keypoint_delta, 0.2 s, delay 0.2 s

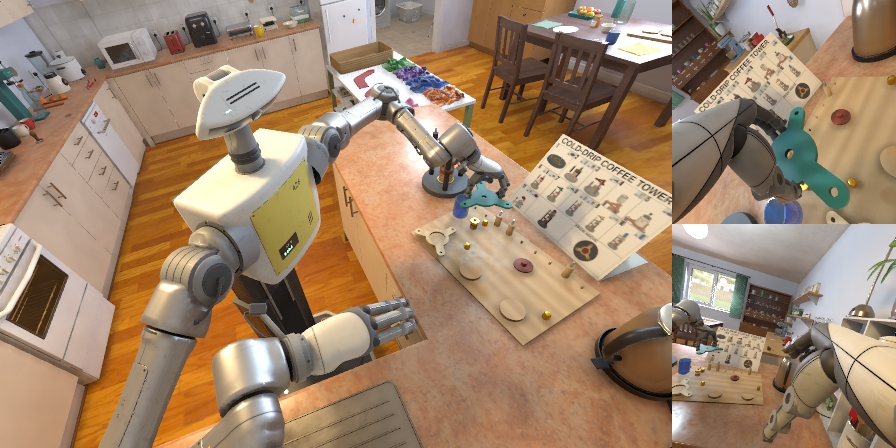R -1 511 258, 44 77 46, 85 -52 5, 104, tips 9 -10 133, 25 112 135, 7 113 135, -11 113 131. L 392 713 772, 1 100 -1, -100 1 10, 73, tips 11 -7 134, 26 -97 135, 7 -94 135, -11 -46 60. Base. Camera 927, -9 71 70, 99 13 0

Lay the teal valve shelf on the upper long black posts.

R500500500t500500500i500500500m500500500r500500500 L493454595515500477482500526t501470497i498518500m500512498r500500500 B500500500
